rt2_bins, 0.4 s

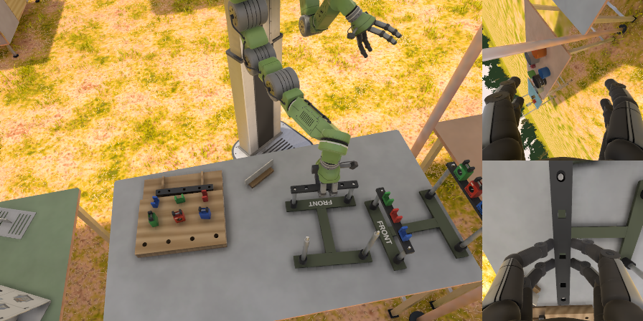R 617 -358 139, 0 1 -100, 79 -61 -1, 19, tips 19 -17 145, 18 18 145, -18 17 145, -18 -18 145. L 407 195 312, 73 26 -63, -66 3 -75, 126, tips 18 74 147, 18 -74 147, -18 -74 147, -18 74 147. Base. Camera 914 -895 1139, -48 33 -81, 66 74 -9

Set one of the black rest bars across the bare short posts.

0 127 128 107 129 132 128 247 128 128 128 128 128 128 128 128 128 128 128 128 128 129 128 128 128 128 0 128 128 128 128 128 128 128 128 128 128 128 128 128 128 128
